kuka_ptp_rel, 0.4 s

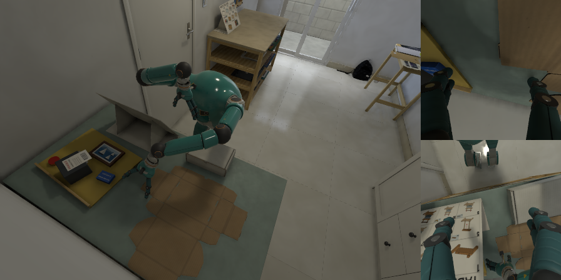R joints 145 30 -53 86 116 -115 9, 366 66 1090, 0 0 -100, 0 100 0, 126, tips 0 -75 146, 12 74 147, -12 74 147. L joints 131 50 -98 69 -89 47 144, 771 95 887, 58 -20 -79, 3 97 -23, 126, tips 0 75 145, 12 -74 147, -12 -74 147. Torso joints 328. Base. Camera 976 615 1794, -56 -34 -75, -59 81 7

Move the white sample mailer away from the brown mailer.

R: PTP_REL {A1 -0.06, A2 -0.06, A3 -0.07, A4 -0.25, A5 -0.12, A6 -0.03, A7 -0.25}
L: PTP_REL {A1 -1.03, A2 -0.44, A3 -0.15, A4 -0.47, A5 -0.51, A6 -0.92, A7 0.12}
